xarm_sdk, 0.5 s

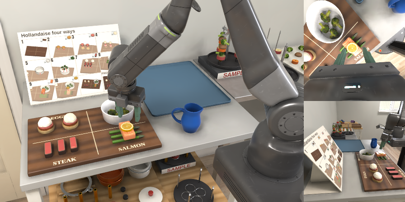R 384 340 110, 12 -10 -99, -65 -76 0, 52. Base. Camera -384 551 696, 78 -30 -55, -34 -94 3
arm.set_servo_cartesian([384.3, 339.6, 109.8, 179.9, -8.9, -40.5])
arm.set_gripper_position(406)
base.move(0.0, 0.0, 0.0)

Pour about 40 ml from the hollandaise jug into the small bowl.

arm.set_servo_cartesian([380.5, 276.0, 141.4, 179.9, -5.5, -54.0])
arm.set_gripper_position(514)
base.move(-0.2, -0.2, 0.0)
